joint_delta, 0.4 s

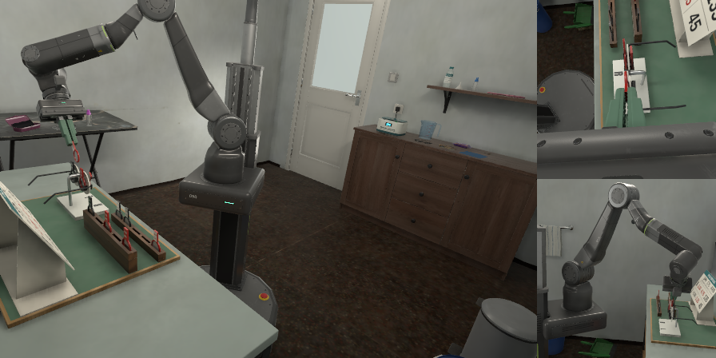R joints 60 40 74 34 87 -125, 353 -374 1012, 35 52 -78, 83 -55 0, 3. Torso joints 466. Camera 1190 300 1311, -93 -11 -35, -16 98 12

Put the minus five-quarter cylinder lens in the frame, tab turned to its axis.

R503536517502458468497
